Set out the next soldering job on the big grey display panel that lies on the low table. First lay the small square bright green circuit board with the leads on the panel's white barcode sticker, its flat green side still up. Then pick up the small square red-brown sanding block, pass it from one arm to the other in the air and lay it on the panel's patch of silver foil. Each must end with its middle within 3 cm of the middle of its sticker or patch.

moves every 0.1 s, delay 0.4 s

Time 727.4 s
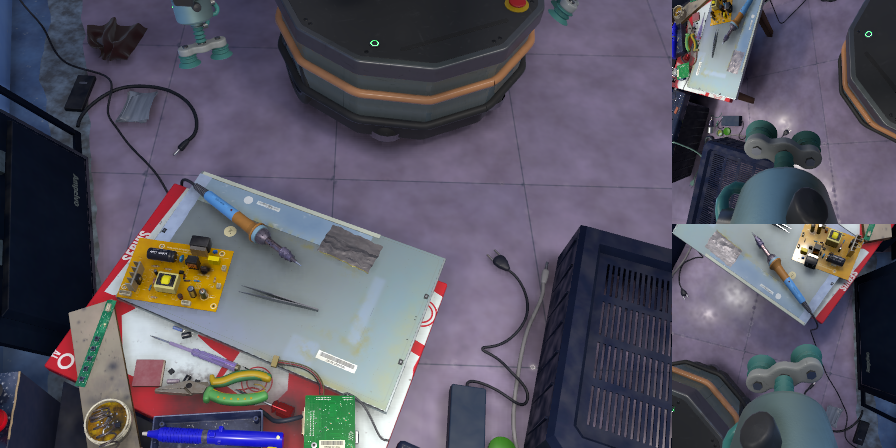C557 R454657422512594468410496457040e491546446 L577639427451586484536537586040e643556493

hold
R500503500 L500503500
R500510500e500509500 L500510500e500509500
R500518500e500518501 L500518500e500518500
R500523500e500523500 L500523500e500523500
R500523500e499523498 L500524500e500523499
R500522500e499522499 L500523500e500522499
R500517500e502519503 L500517500e500519502
Re503511504 Le500511503
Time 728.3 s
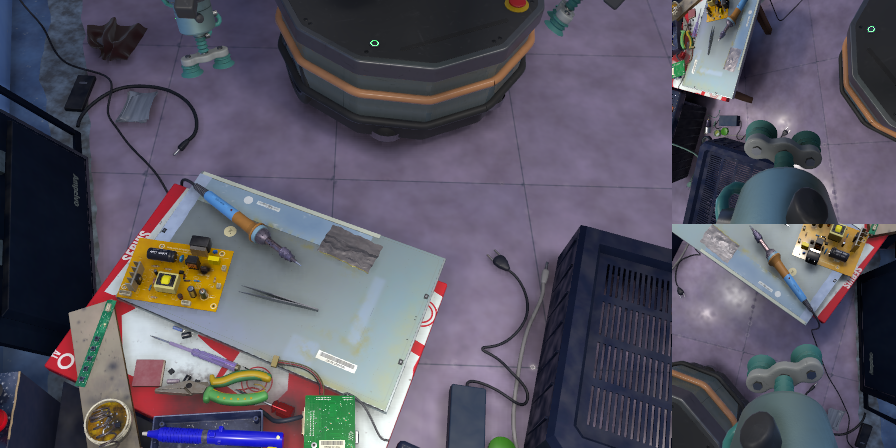C557 R454664422512594468410496457040e491553445 L577646427451586484536537586040e643562492

hold
hold
R500501500 L500501500
hold
hold
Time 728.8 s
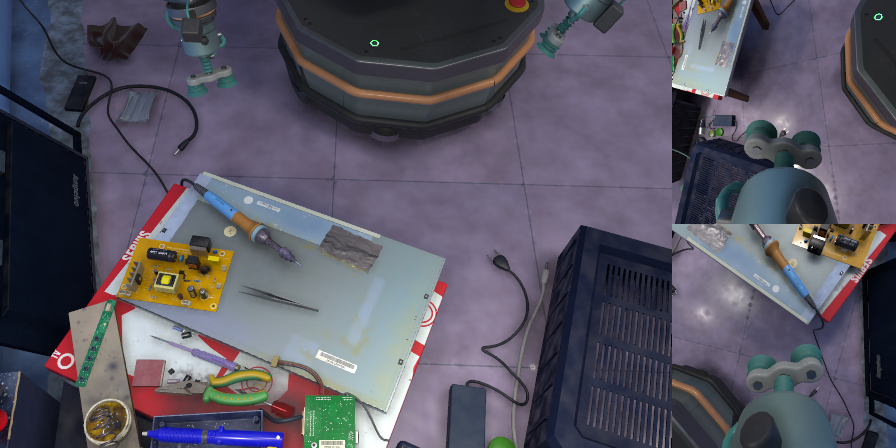C557 R454671422512594468410496457040e492560446 L577652427451586484536537586040e643570493

R502501496499498502500
R504501489498496504500
R508502479497491508500
R512504469496487512500
R515505460494484515500
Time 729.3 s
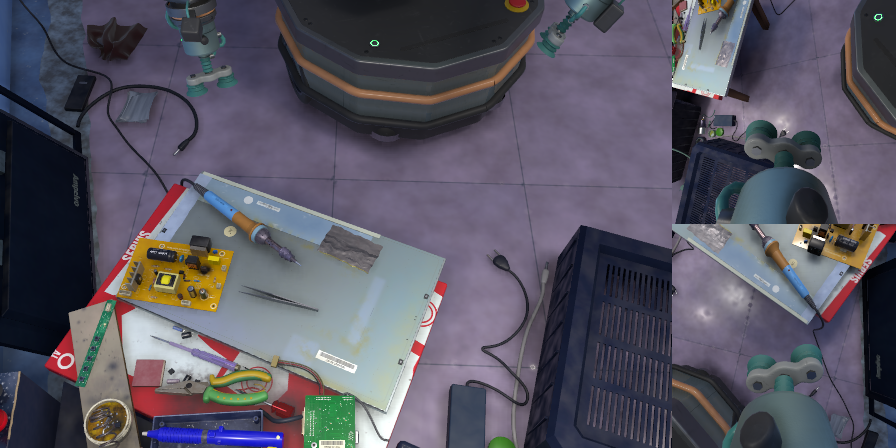C557 R455671422511594467410495456040e492560445 L577653427451586484536537586040e643570493

R518505453493481517500
R520504451492479518500e545525488
R520504450493479518500
R521504449494479516500
R521503448494478514500
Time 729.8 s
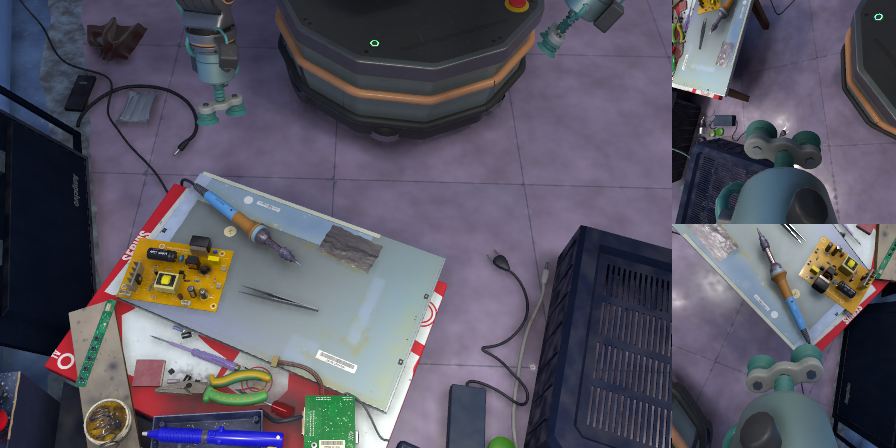C557 R461673404499592461427473437040e509568440 L577653427451586484536537586040e643570493

R522502446495477513500e518523490
R522501445496476512500e513522488
R522501445497476512500e507521487
R522501446497476511500e503520486
R522502446498476511500e499522484
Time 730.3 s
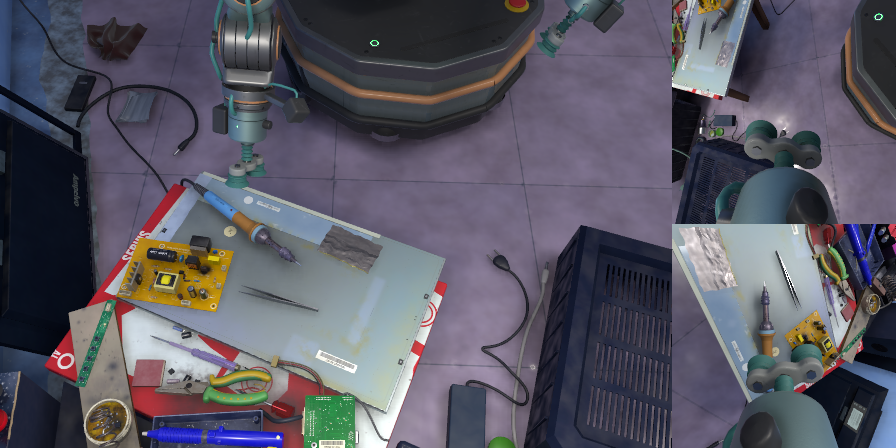C557 R472676377492586450468450420040e525581434 L577653427451586484536537586040e642570493

R521503446499477511500e495522483
R521506446501477511500e491525480
R521508446503477511500e486528477
R521511446505476512500
R521512447506477512500
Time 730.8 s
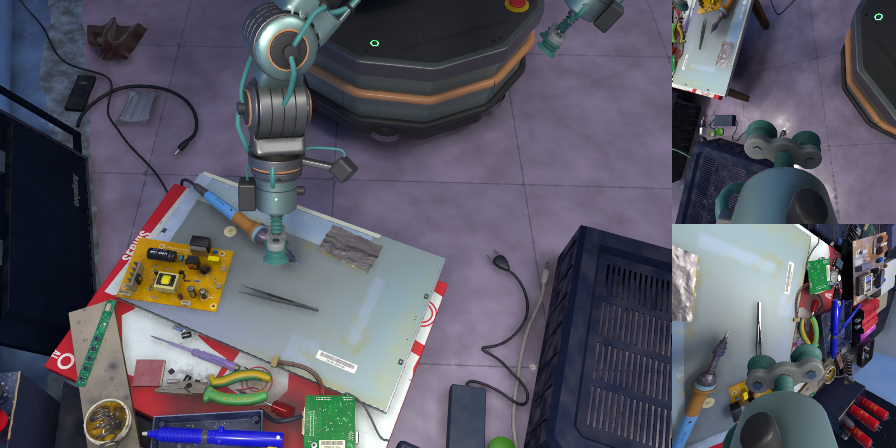C557 R483677351498583445510445417040e527590428 L577653427451586484536537586040e643570492

R519512451506479511500
R516511458506482509500
R511508470504487506500
R506505481502491504500
R502501491
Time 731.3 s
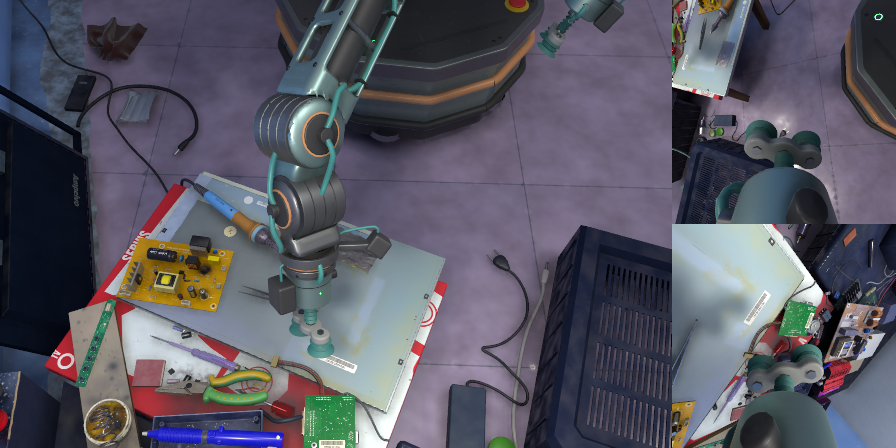C557 R495682322502588452554459427040e518605416 L577653427451586484536537586040e643570492

hold
R500499499
hold
hold
R500505498500500500460
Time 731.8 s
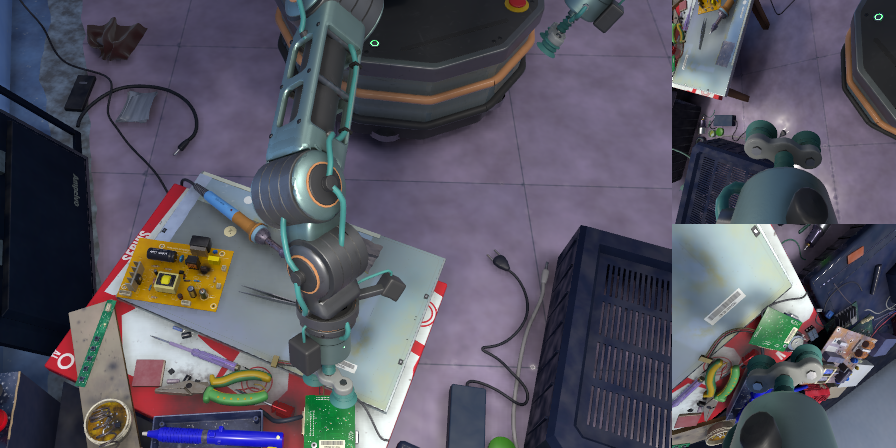C557 R499685311502590457569468435040e500620407 L577653427451586484536537586040e643570492

R501512496501500500500
R502522493502499500500
R503528491503499500500
R501530491
R500526493501501500500
R501519495501500500500
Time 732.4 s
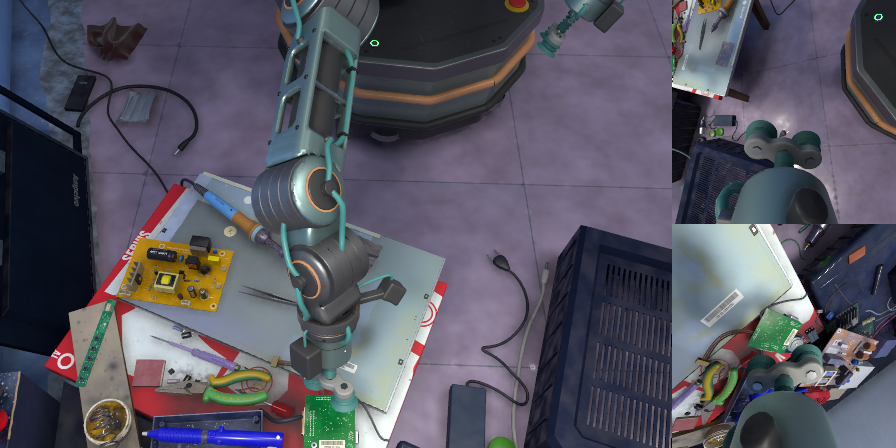C557 R499689310502591458569468435000e495627406 L577653427451586484536537586040e643570492

R501515497
R501511498
R501510499
R501507499
R501506499
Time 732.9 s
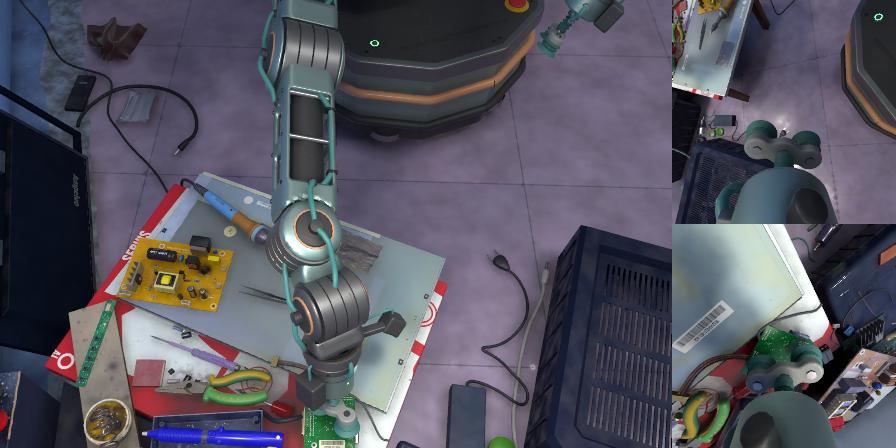C557 R499701306502592461569470434000e490643406 L577653427451586484536537586040e643570492

hold
hold
hold
R501502499e502493499
R501498500e502480498
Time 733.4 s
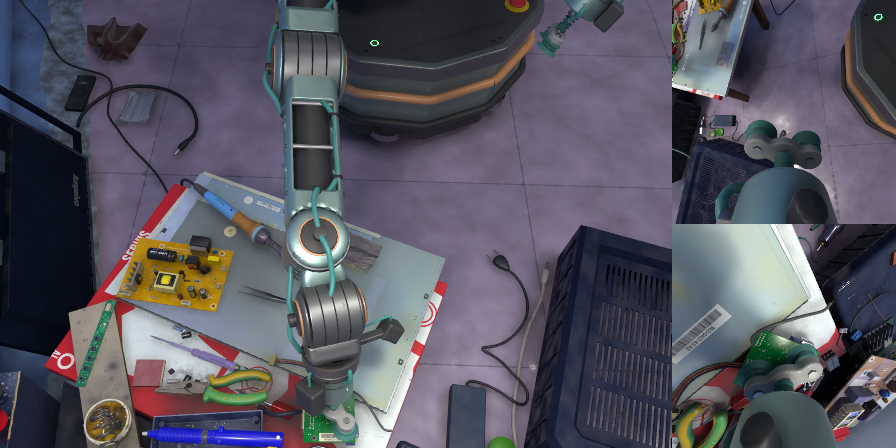C557 R499703306503592461569470434000e492647406 L577653427451586484536537586040e643570492

R500489502498499501500e507456497
R499480506497497502500
R499472515496493504500
R499474522496489505500
R500482528499486505500
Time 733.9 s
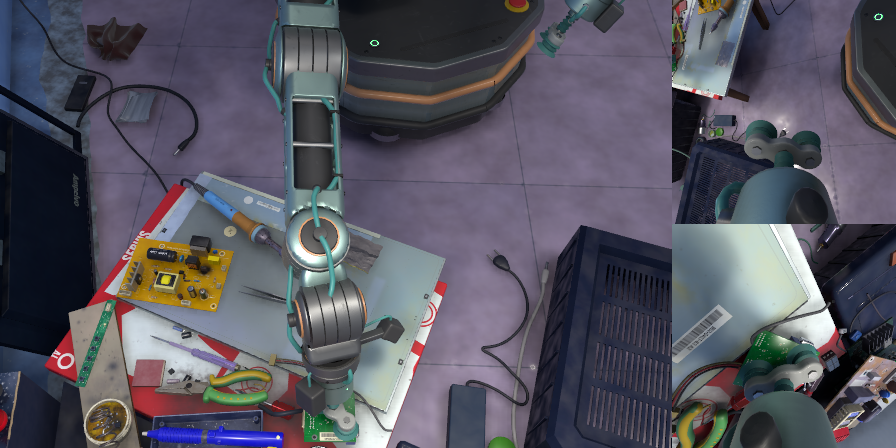C557 R499703306503592461569470434000e493638406 L577653427451586484536537586040e643570493

R502494531504486504500 L500500500
R503507529511487502500
R504515524515489501500
R503518517513492500500
R502515511509496500500
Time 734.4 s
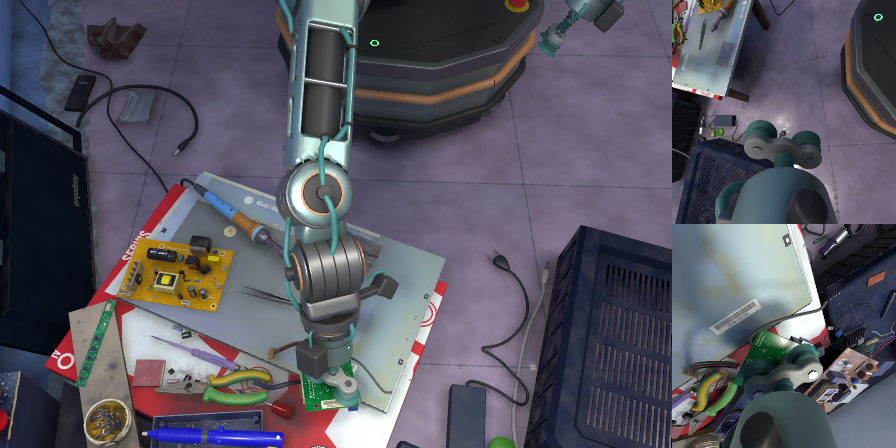C557 R500692317506591458582472450000e500608410 L577653427451586484536537586040e643570493

R500511506505498501500
R500506501
hold
hold
R500500500
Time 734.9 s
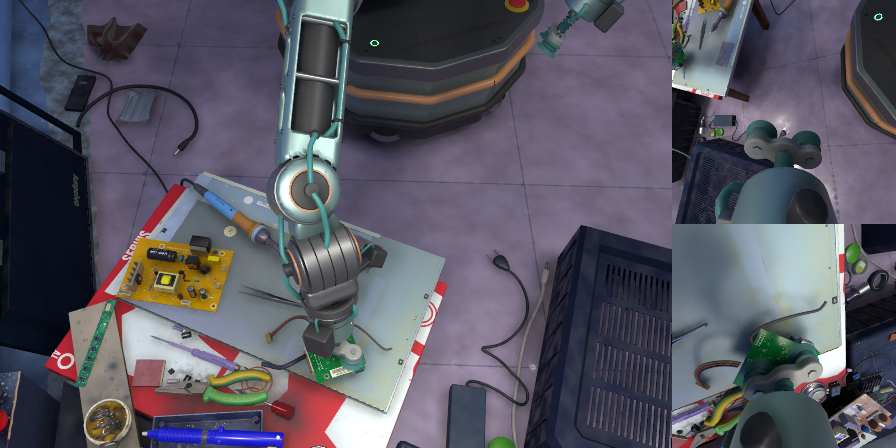C557 R502699327510597478589481458000e497612409 L577653427451586484536537586040e643570493

hold
hold
R500502499
R500504499
R500505500
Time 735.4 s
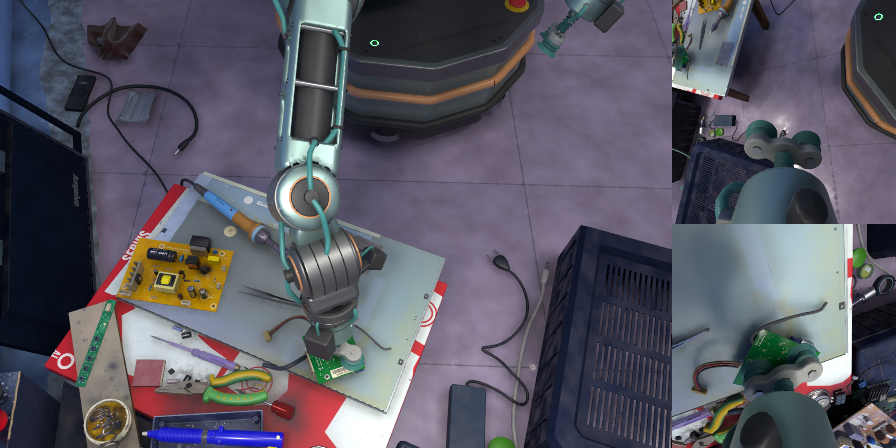C557 R502700327510597479589482458000e497613409 L577653427451586484536537586040e643570493

R500504500498500501500
R500505500
R500500500500500500500
hold
R500500500500500501500
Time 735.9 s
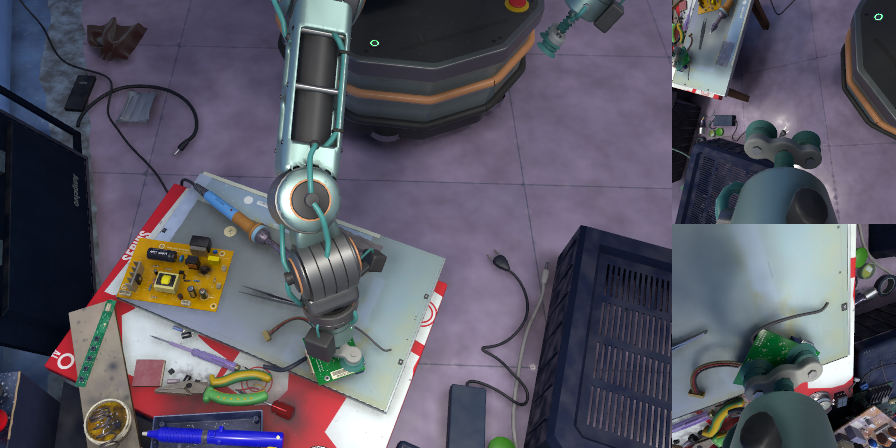C557 R502701327510597479589482458000e497614408 L577653427451586484536537586040e643570493

hold
hold
hold
R500501500500500500530
hold
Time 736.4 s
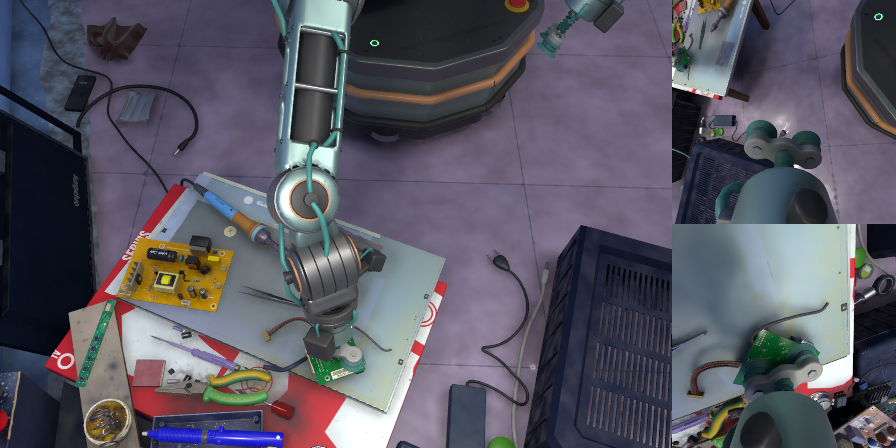C557 R502701327510597478589481458000e497614408 L577653427451586484536537586040e643570493

hold
hold
hold
hold
R500500500
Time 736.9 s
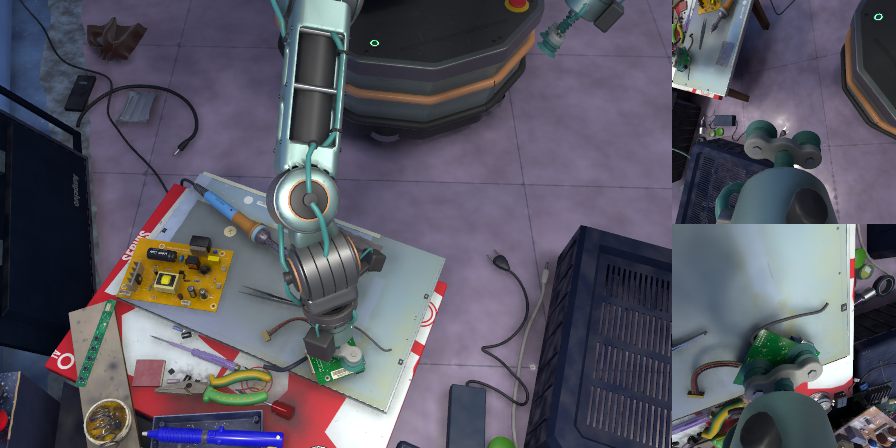C557 R502701327511597479589481458000e497614408 L577653427451586484536537586040e643570493

R500497500
R499493500
R493487500498502500500
R485482501495504501500
R473479503491507501500
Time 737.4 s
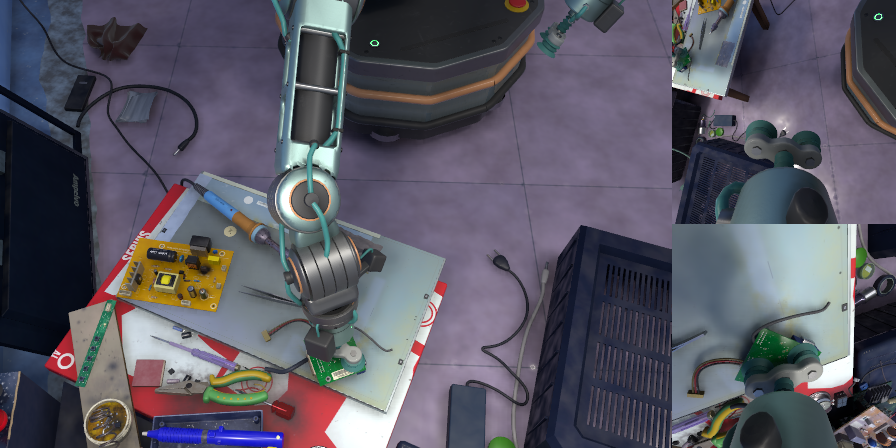C557 R502701327510597479589482458040e497613408 L577653427451586484536537586040e643570493

R463480504488510501500
R454482504486513501500
R451484504485514501500
R449486504486514502500
R450488504489514501500
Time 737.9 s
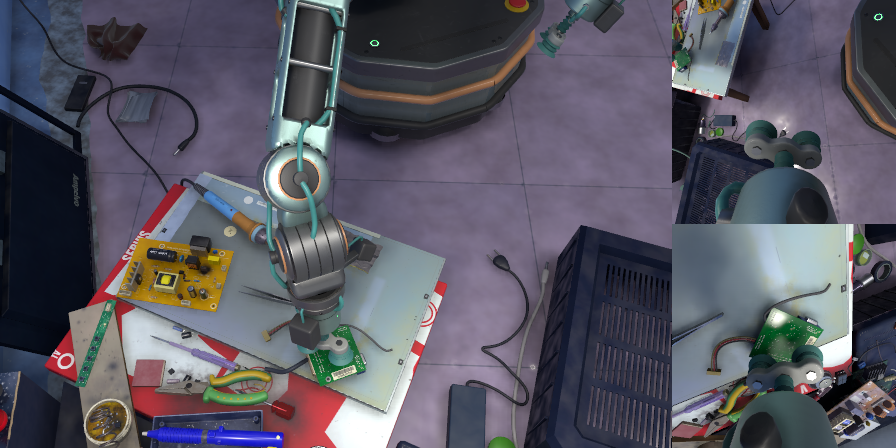C557 R493693327507595469586478454040e496601412 L577653427451586484536536586040e643570493

R449495504494514500500
R449501504500514498500
R449508504506513497500
R450512505510513496500
R454513504511512495500
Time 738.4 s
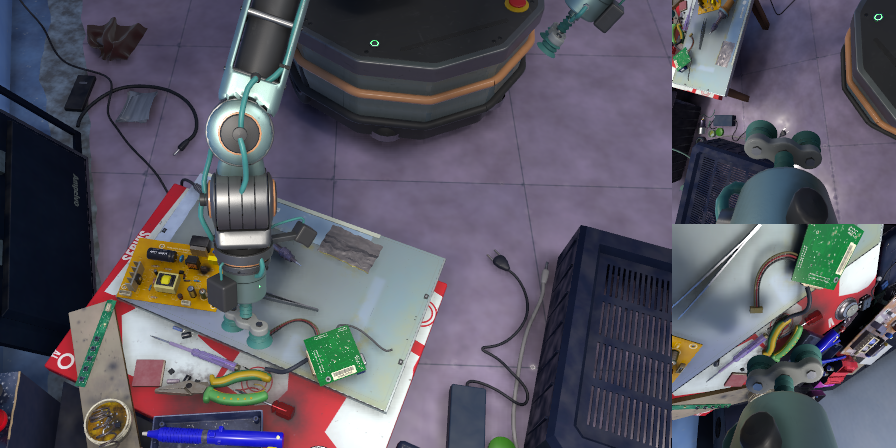C557 R467686330495585448572467439040e489593416 L577653427451586484536537586040e643570493

R462511503510510496500
R473508503507507497500
R484505502504504498500
R493502501
R498500500500501500500
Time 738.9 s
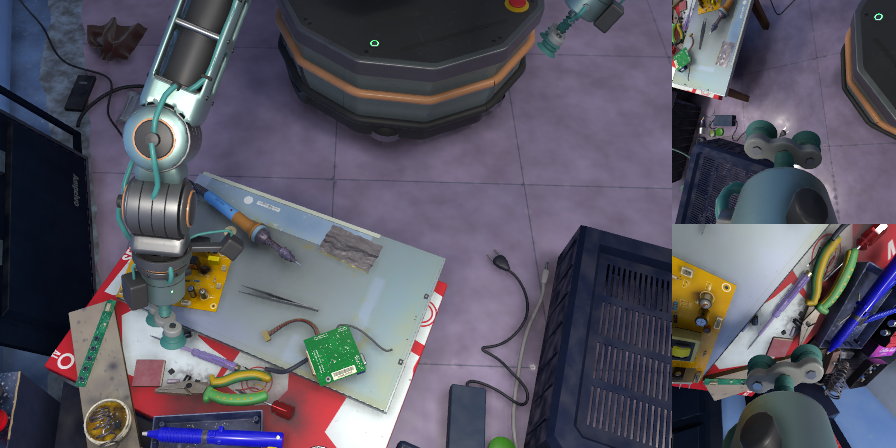C557 R441691332490592462554472420040e471601414 L577653427451586484536537586040e643570493

hold
hold
R500504498503500499460
R500508496506500498500
R500516493509501497500
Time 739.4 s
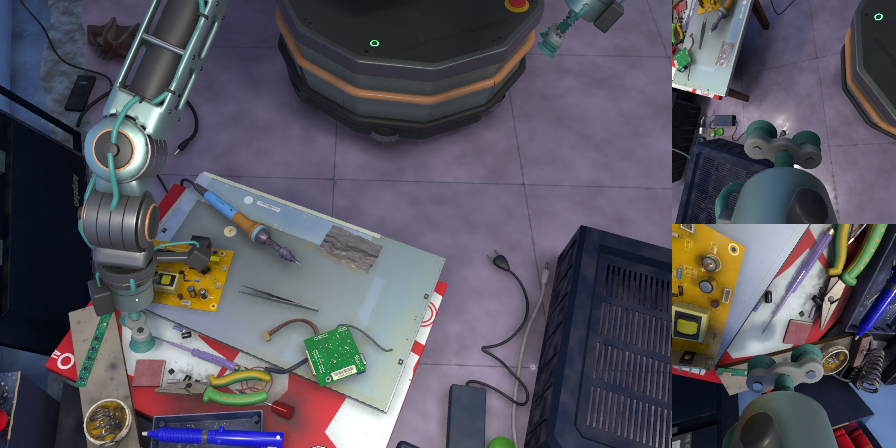C557 R435693332490594467549475416040e468604413 L577653427451586484536537586040e643570493

R501520491512501496500
R501524491513500496500
R500523492511500497500
R500518495507501498500
R499512499
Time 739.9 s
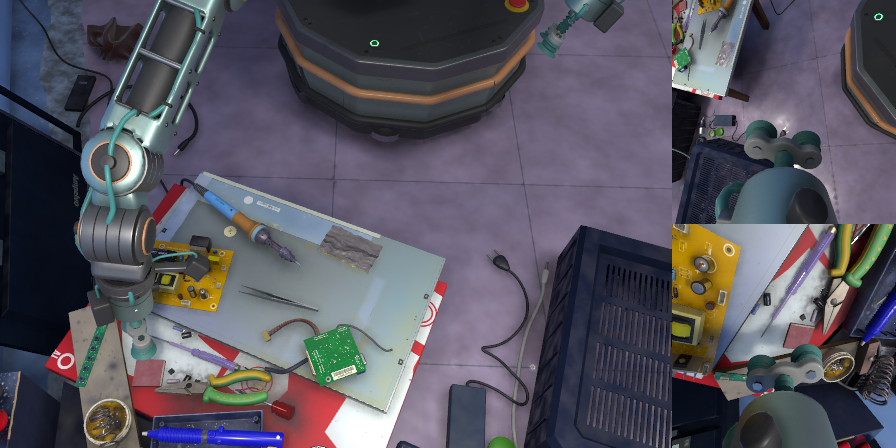C557 R435697330493597477547483414000e464617411 L577653427451586484536537586040e643570493

R500507500
R500504500
R500504500501500500500
hold
hold
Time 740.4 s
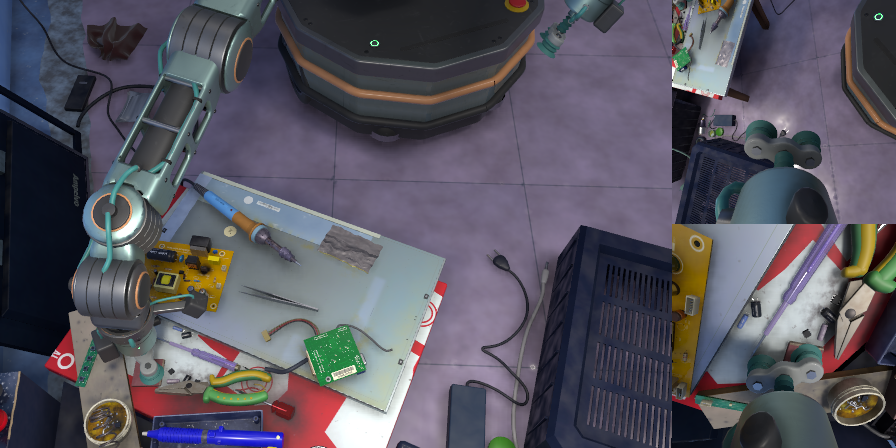C557 R434706328497600491546493411000e459641410 L577653427451586484536536586040e643570493

hold
R501500502 L498500498499500501500
R501496503e501491499 L496500497498500502500
R502487504502500501500e500479498 L493500494496500504500
R504478507502501499500e500469499 L490499492495500506500
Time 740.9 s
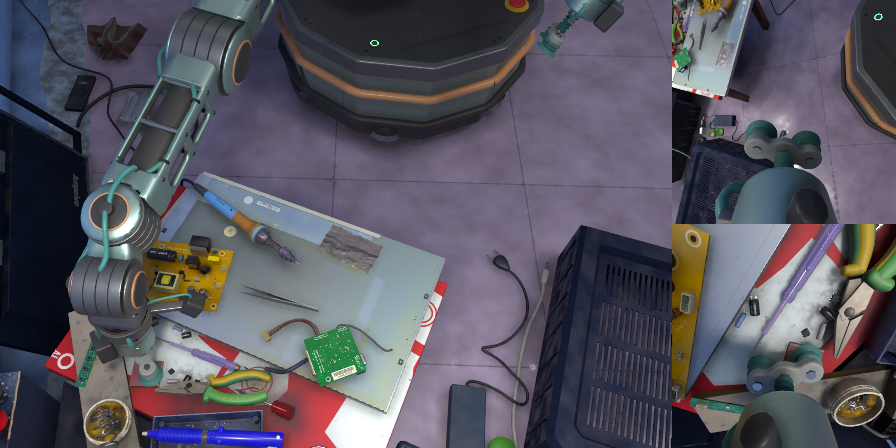C557 R434706327499599489546491412000e459643411 L577653427451586484536537586040e643570493

R511473512505503498500e504465499 L487499490493500507500
R519472517510504496500e508464500 L485500488492500508500
R528471522515506493500e508468501 L485500488491499509500
R536472527518507491500e507472502 L485499487491499509500
R540473529520508491500e507478502 L485500488491500509500
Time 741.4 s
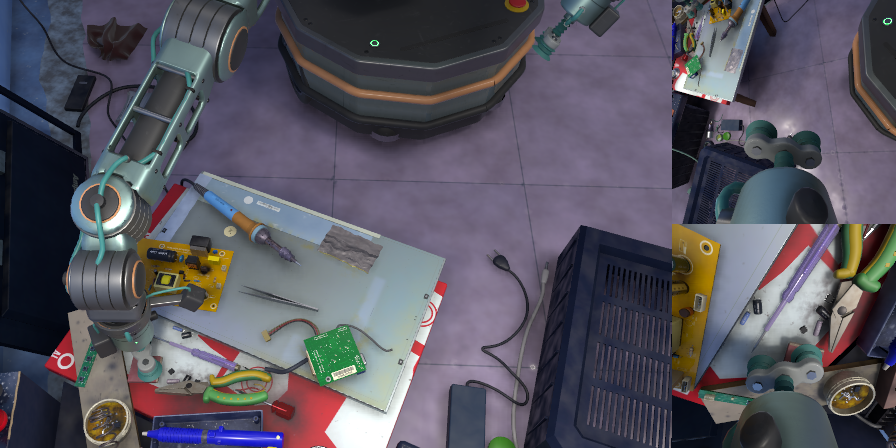C557 R435700329500599489545490411000e459629410 L573653424445581479533544583040e644573490

R541474530521508490500 L485500488491500509500
R542474530522508490500 L485499487491499509500
R543473530522507490500 L484499487491499509500
R543474530521507489500 L484501488491500509500
R542474529521508489500 L485500488491500508500
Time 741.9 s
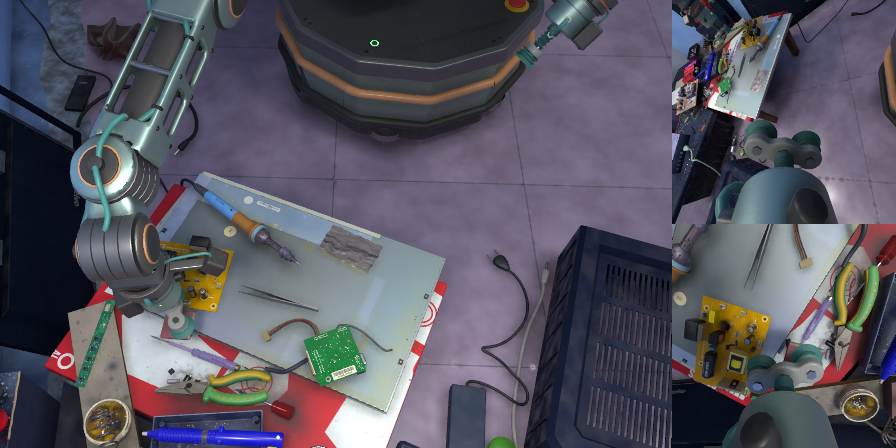C557 R452686341515598512534506406000e462612412 L565653417433567467525561575040e647580485

R541474529521508489500 L485500488492499508500
R541474529521507489500 L485500488492499509500
R542474529521507489500 L485500488491500509500
R542474528521507489500 L485500487491500509500
R542473528521507488500 L484500488491500509500
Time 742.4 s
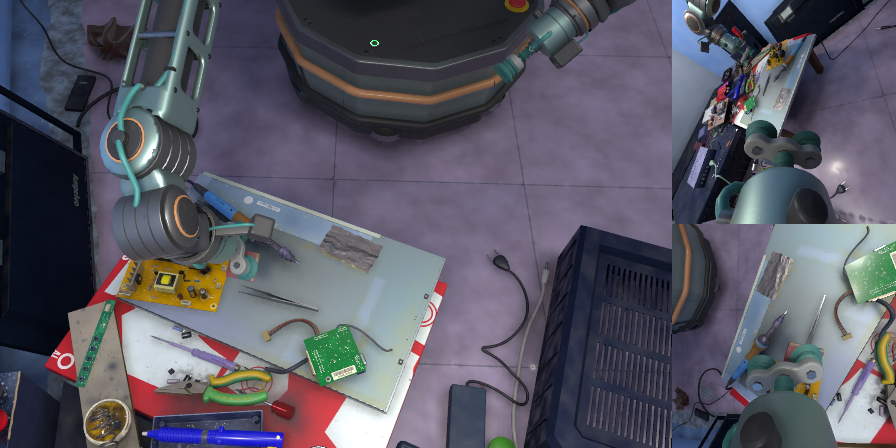C557 R475672356537584538524531408000e460602416 L557652411424550458513575564040e648589478

R542474529521507488500 L484500488491500509500
R542474529521507488500 L485500488491500509500
R541475528520507488500 L486500488492499508500
R539477526521507488500 L486500489492499508500
R536479524521507487500 L488500490493500507500
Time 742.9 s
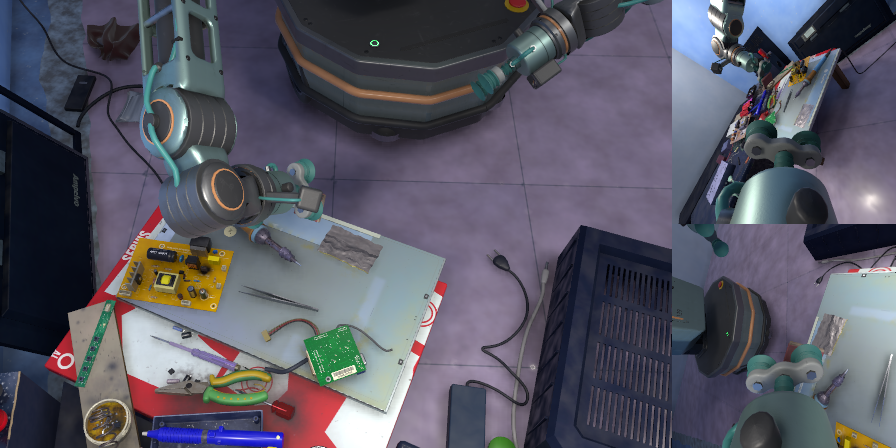C557 R497658370559559555520555419000e450601421 L548652404418530451500585552040e646601470

R529484520521507487500 L492501493495500505500
R522489516521508487500 L495500497497500503500
R516494511520508487500e481563507 L498500498
R511496507519507488500
R507497505515505490500
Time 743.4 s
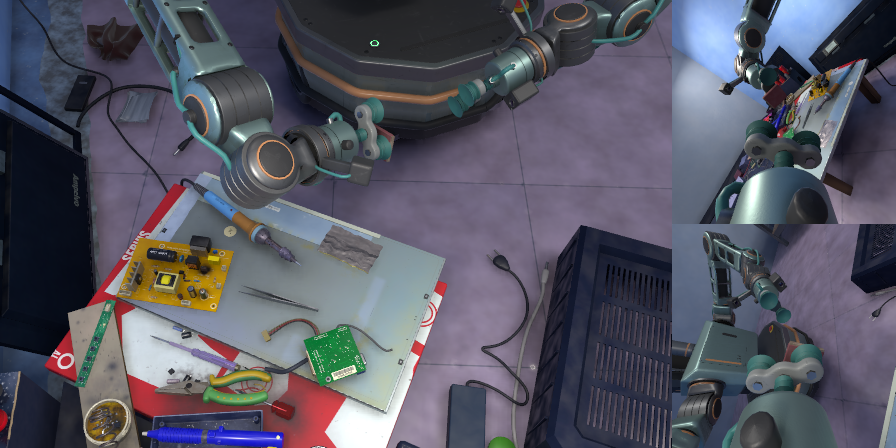C557 R518646384575526560523575438000e436620423 L541652398415511448488591540040e643612463

R504499503511504492500
hold
hold
R500500500502499497500
R500500500503498497500
